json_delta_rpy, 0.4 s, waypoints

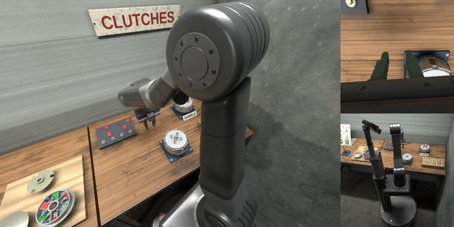R 71 452 969, 0 -1 -100, 99 -12 0, 30. Base. Head 50 45. Camera -119 64 1476, 46 54 -71, 77 -64 0

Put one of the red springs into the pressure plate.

{"arm": {"position": {"x": -77.6, "y": 141.2, "z": -44.1}, "rotation": {"roll": 0.4, "pitch": 0.2, "yaw": 4.6}}}
